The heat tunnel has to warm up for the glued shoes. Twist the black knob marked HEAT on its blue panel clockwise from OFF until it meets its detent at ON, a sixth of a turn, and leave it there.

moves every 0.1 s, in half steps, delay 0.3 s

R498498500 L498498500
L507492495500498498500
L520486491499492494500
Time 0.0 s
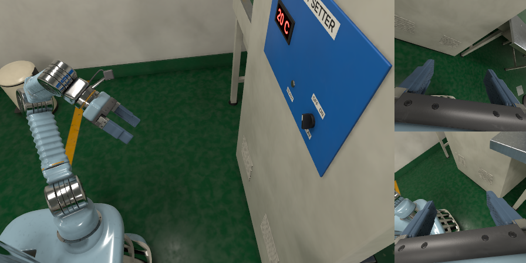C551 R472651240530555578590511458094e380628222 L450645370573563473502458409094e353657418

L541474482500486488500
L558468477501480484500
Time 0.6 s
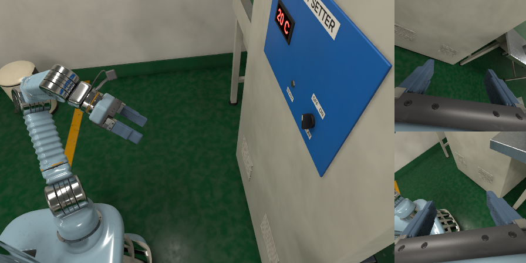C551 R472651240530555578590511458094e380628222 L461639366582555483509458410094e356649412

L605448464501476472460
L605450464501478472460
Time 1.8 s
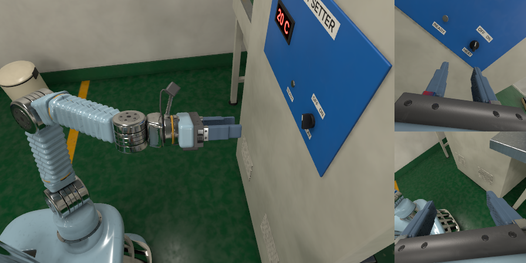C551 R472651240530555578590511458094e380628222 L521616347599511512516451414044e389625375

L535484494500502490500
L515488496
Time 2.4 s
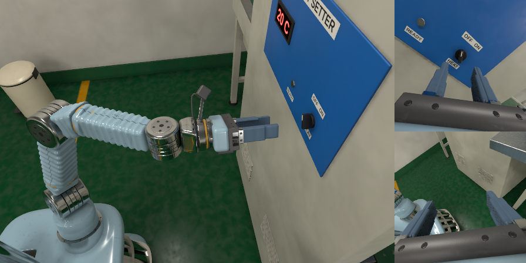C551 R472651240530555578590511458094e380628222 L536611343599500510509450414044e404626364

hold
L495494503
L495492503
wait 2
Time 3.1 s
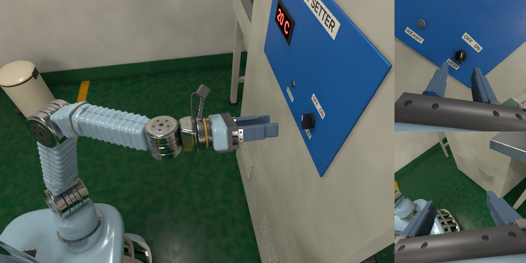C551 R472651240530555578590511458094e380628222 L536611344599500511509450414044e404626364

L538498506500502500500
L558500507
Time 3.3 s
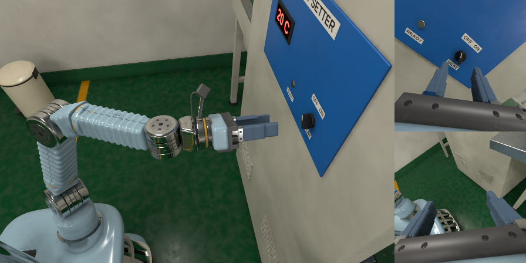C551 R472651240530555578590511458094e380628222 L536611344599500511509450414044e404626364

L562496504
L560496506
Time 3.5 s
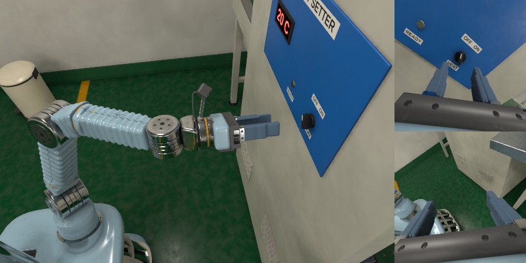C551 R472651240530555578590511458094e380628222 L538611344599500510509450414044e404626363

L550496506
L536496506
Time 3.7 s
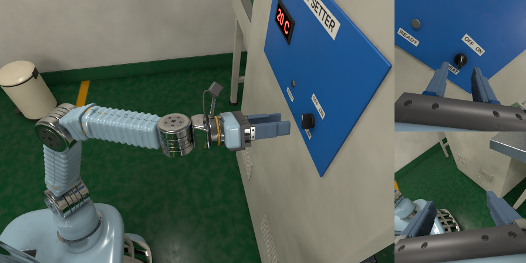C551 R472651240530555578590511458094e380628222 L544611345600500510509450414044e409627361

L526496504
L512496502
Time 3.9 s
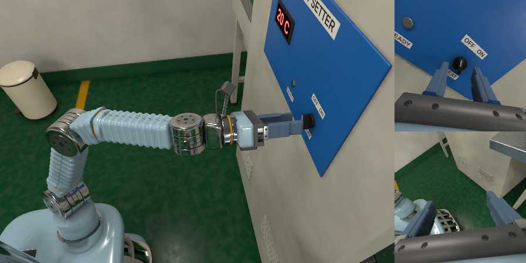C551 R472651240530555578590511458094e380628222 L550611345600500510509450414044e415630359

hold
L498496500
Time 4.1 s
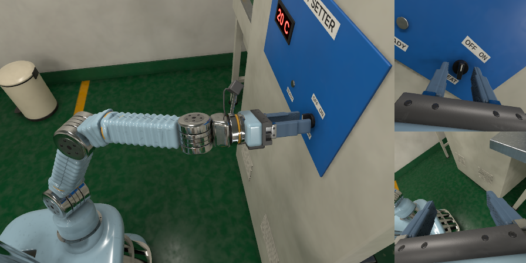C551 R472651240530555578590511458094e380628222 L554611345600500510509450414044e419632358

L498496502498500500460
L498498502498500500460
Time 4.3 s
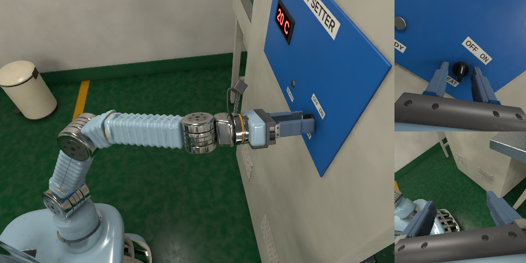C551 R472651240530555578590511458094e380628222 L555611345600500510509450414044e421633357

L498498502500500500460
L498498502500500500470
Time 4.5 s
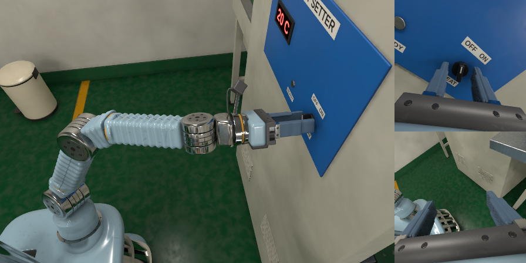C551 R472651240530555578590511458094e380628222 L555611345600500510508450414044e421633357

L498496502
hold
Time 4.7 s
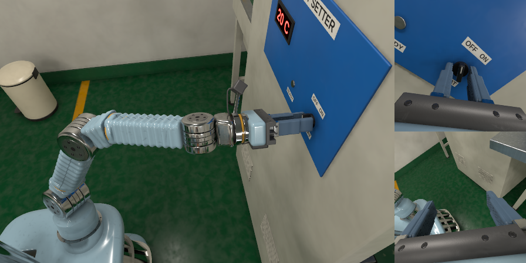C551 R472651240530555578590511458094e380628222 L555611345600500510509450414022e422633357

L498496502502500500500
L498496502514500500500
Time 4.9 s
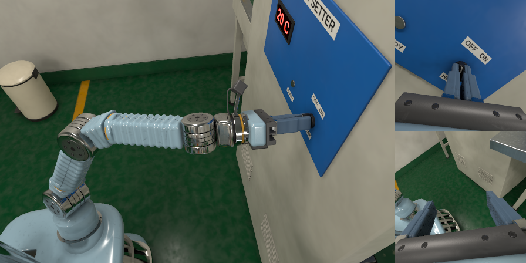C551 R472651240530555578590511458094e380628222 L555611345600500510509450414009e421633357

L498496502530500503500
L498496502552500504500
L498496502570500507500
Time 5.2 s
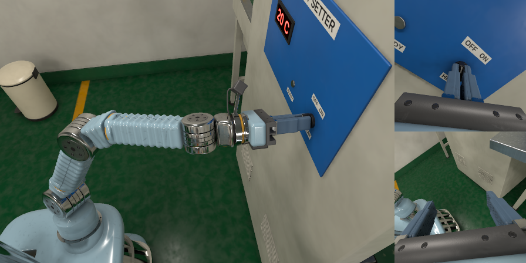C551 R472651240530555578590511458094e380628222 L555611345600500510509450414009e422633357

L498496502580500507500
L498496502584500508500
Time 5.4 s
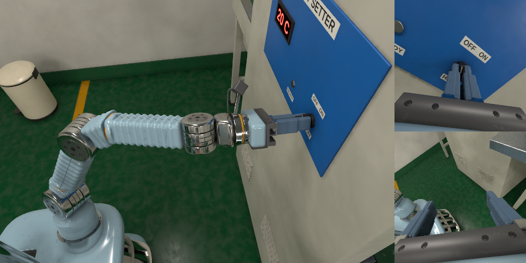C551 R472651240530555578590511458094e380628222 L555611345600500510509458410009e422633357

L498496502578502507500
L498496502570502505500
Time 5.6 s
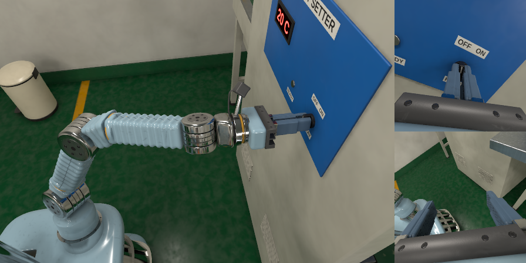C551 R472651240530555578590511458094e380628222 L555611345600500510510479403009e422633358

L498496502554502505500
L498496502540500503500
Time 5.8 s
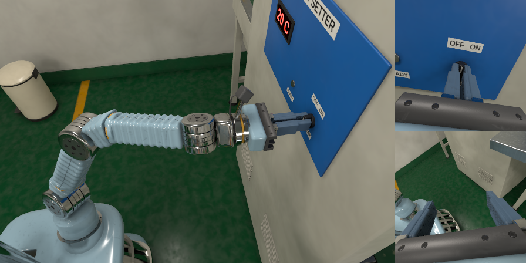C551 R472651240530555578590511458094e380628222 L555611345599500510510507401009e422633358

L498496502526500502500
L498496502516500501500
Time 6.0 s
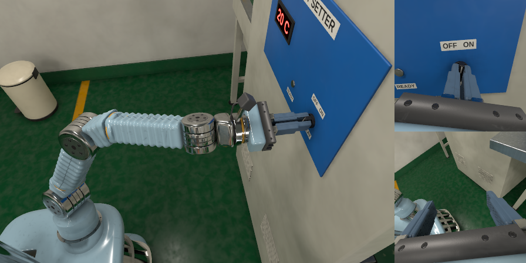C551 R472651240530555578590511458094e380628222 L555611345600500510509531405009e422633358

hold
hold
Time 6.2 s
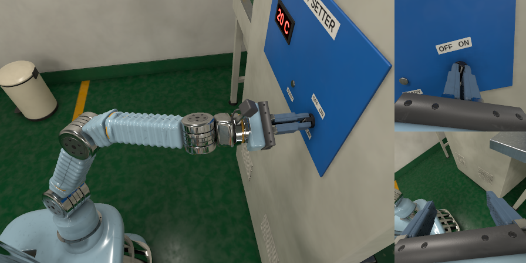C551 R472651240530555578590511458094e380628222 L555611345600500510509544411009e422633359

L498496502500502500511
hold
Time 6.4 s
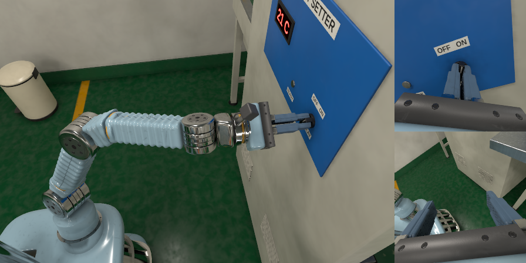C551 R472651240530555578590511458094e380628222 L555611345599500510509550414009e422633359

hold
hold
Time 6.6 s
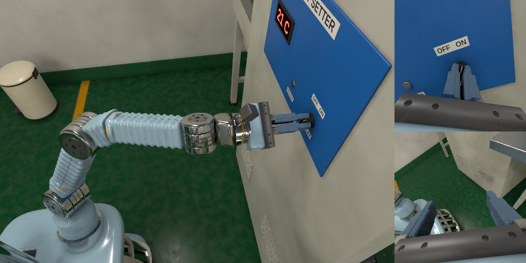C551 R472651240530555578590511458094e380628222 L555611345599500510509550414009e422633359

L496498501500500500540
L484498499500500500540
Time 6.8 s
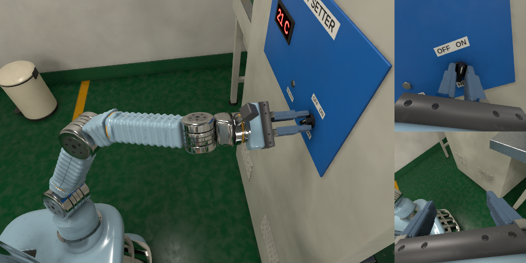C551 R472651240530555578590511458094e380628222 L555611345600500509508550414020e422633359

L466496498500500500540
L438496496500500500540
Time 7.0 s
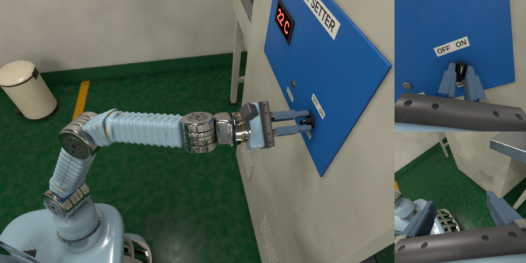C551 R472651240530555578590511458094e380628222 L555611345600500509508550414020e422633359

L416496494500500500531
L404496492
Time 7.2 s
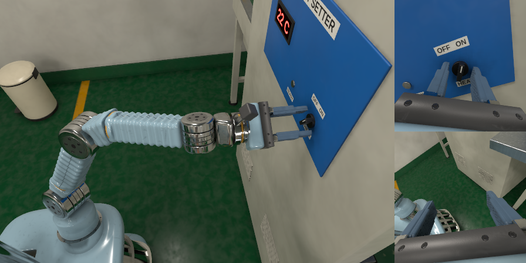C551 R472651240530555578590511458094e380628222 L554611345600500509508550414048e421633359

L404498492
L418500493
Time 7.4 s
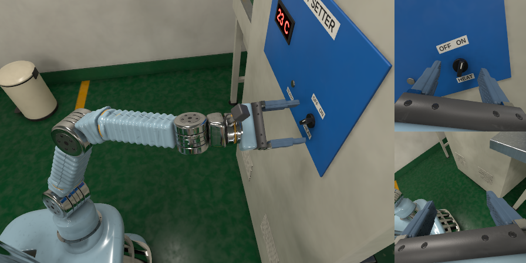C551 R472651240530555578590511458094e380628222 L549611345600500509508550414077e416630361

L436498494
L464498496
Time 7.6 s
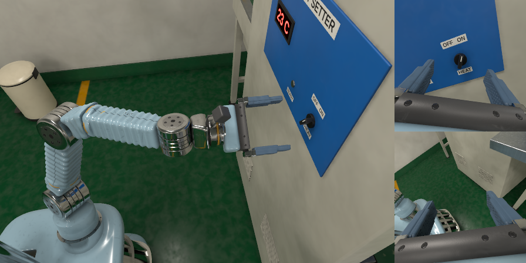C551 R472651240530555578590511458094e380628222 L540611344600500509508550414094e407627364

hold
hold
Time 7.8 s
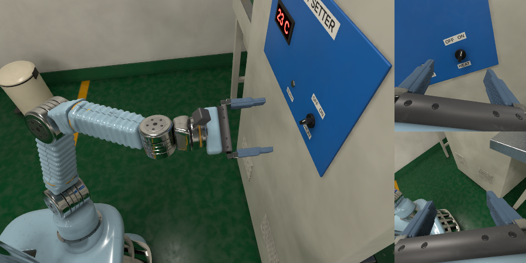C551 R472651240530555578590511458094e380628222 L531611343600500509508550414094e400625368

hold
hold
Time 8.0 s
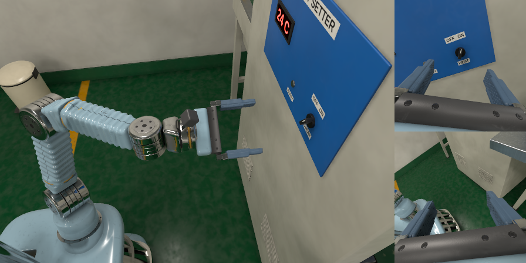C551 R472651240530555578590511458094e380628222 L527611343600500509508550414094e397625369

hold
hold
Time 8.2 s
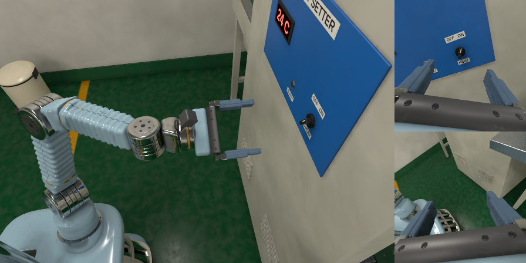C551 R472651240530555578590511458094e380628222 L527611343600500509508550414094e397625369

hold
hold
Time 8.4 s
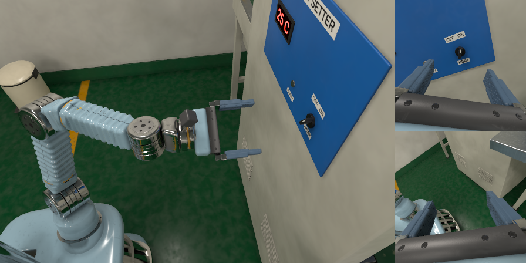C551 R472651240530555578590511458094e380628222 L527611343600500509508550414094e397625369

hold
hold
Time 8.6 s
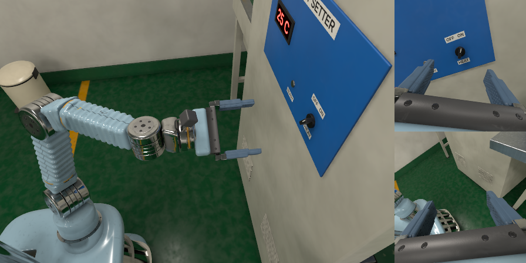C551 R472651240530555578590511458094e380628222 L527611343600500509508550414094e397625369

hold
hold
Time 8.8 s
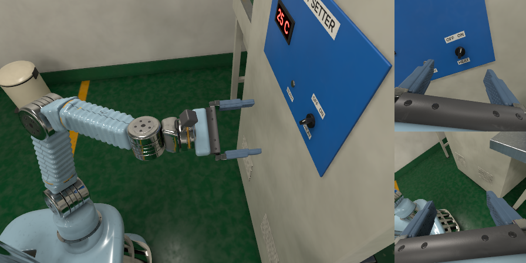C551 R472651240530555578590511458094e380628222 L527611343600500509508550414094e397625369

hold
hold
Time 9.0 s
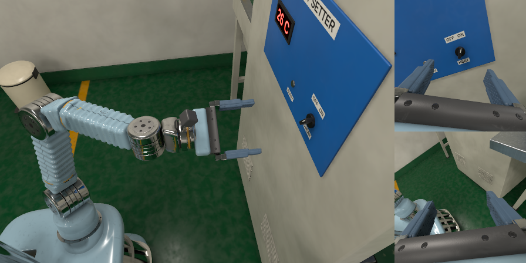C551 R472651240530555578590511458094e380628222 L527611343600500509508550414094e397625369

hold
hold
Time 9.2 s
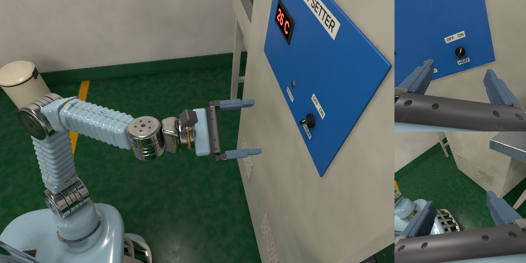C551 R472651240530555578590511458094e380628222 L527611343600500509508550414094e397625369

hold
hold
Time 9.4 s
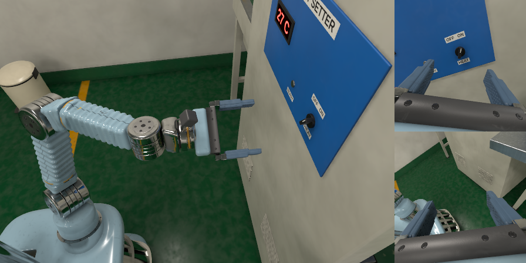C551 R472651240530555578590511458094e380628222 L527611343600500509508550414094e397625369

hold
hold
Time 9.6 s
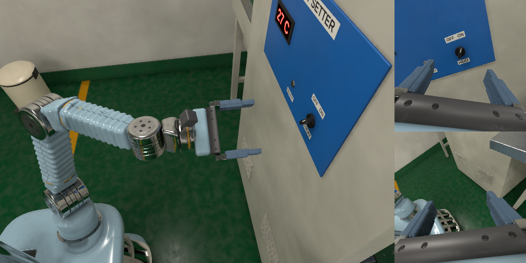C551 R472651240530555578590511458094e380628222 L527611343600500509508550414094e397625369

hold
hold
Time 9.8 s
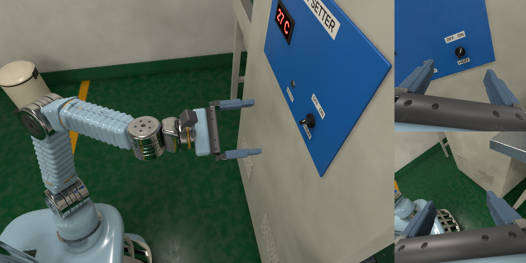C551 R472651240530555578590511458094e380628222 L527611343600500509508550414094e397625369

done
